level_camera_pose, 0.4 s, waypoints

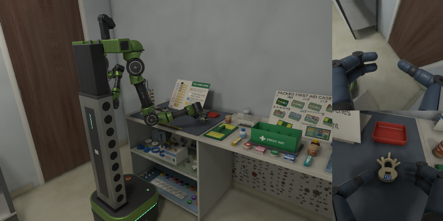R 259 659 1728, 54 57 61, 81 -18 -55, 52, tips 0 -35 132, 12 34 133, -12 34 133. L -636 400 2138, -77 63 -8, -18 -10 98, 35, tips 0 27 129, 12 -26 131, -12 -26 130. Base. Camera 1507, -2 32 95, 100 6 0
R565665682554557561581482445052t500500500i500500500m500500500 L341600785423563492482490598035t500500500i500500500m500500500 B500500500

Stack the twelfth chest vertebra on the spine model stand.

R567671684555558560581481444052i500501500 L341600785423563492482490598036m500499501 B499500500
